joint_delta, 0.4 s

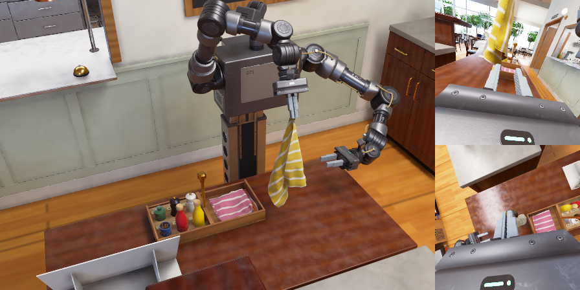R joints 151 3 -122 99 -61 24 10, 556 -74 462, 54 -7 -84, -14 -99 0, 2. L joints 52 49 -82 97 3 44 60, 502 110 172, 4 -99 12, -100 -4 0, 31. Torso joints 767. Base. Camera 1733 -713 1272, -78 24 -57, 32 95 -4

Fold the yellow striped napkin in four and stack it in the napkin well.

R510491531610463325602502 L499501500500500500500500 B500500500
